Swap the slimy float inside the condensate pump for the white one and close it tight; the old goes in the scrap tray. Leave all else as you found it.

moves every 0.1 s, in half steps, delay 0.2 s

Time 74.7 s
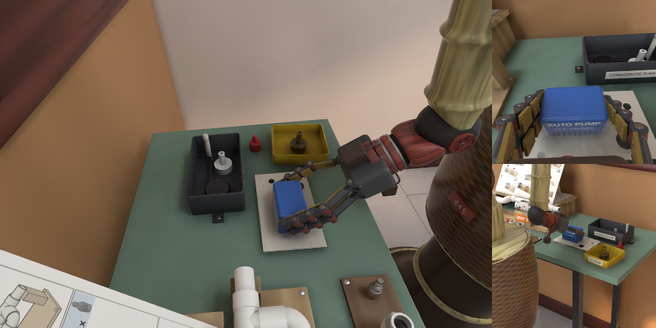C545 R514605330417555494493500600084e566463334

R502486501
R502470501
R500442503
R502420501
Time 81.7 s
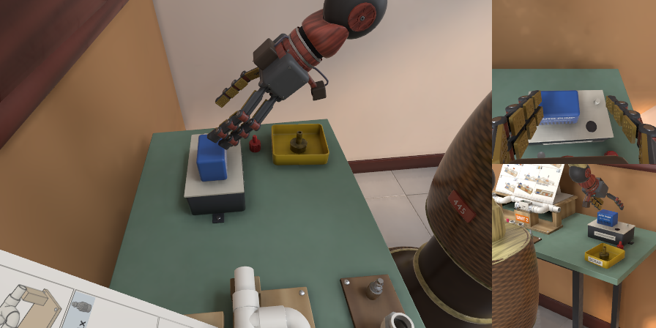C545 R485576361430571508498486599089e583435346

R530498550500504463500
R523496541500502473500
R515496526499502483500
R510498522499502489500
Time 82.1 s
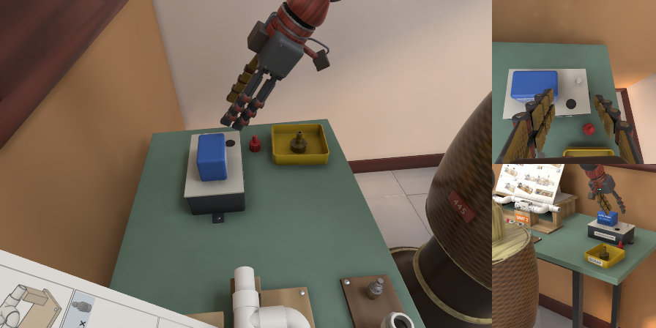C545 R491576370450586512497485599053e583430349

R512496523499500492500
R513496519499500492500
R512496513497500492500
R509498511497500492500
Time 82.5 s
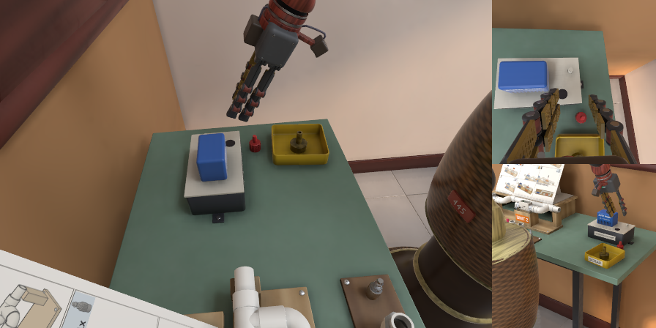C545 R493576374457589512496485599046e581429351

R509498514498500490500
R516502524498500485500
R522506535495500472500
R525518535492500467500
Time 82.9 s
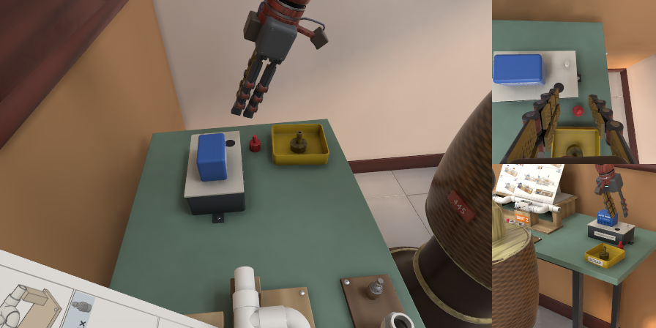C545 R495576377463592510495487599046e580429353

R519530527492500464500
R512548513491500465500
R507556504492500469500
R507562498493500478500
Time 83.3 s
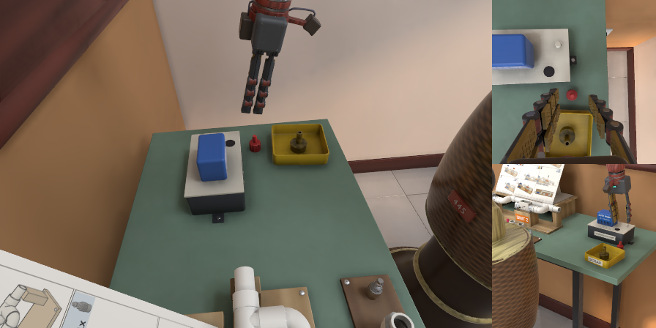C545 R499581383485599504493495600046e572435358

R505558497496500486500
R504546498
R504530498
R501514498
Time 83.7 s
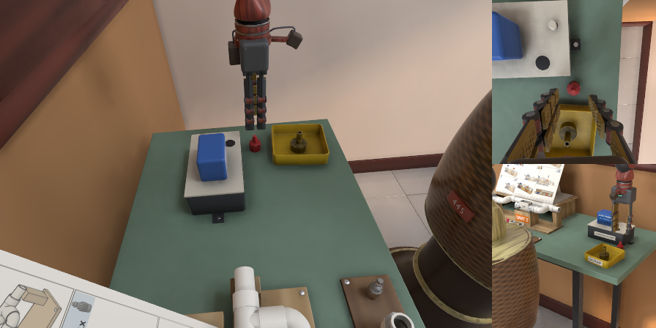C545 R499594383500600499492501600046e562445362

hold
hold
hold
R501506498
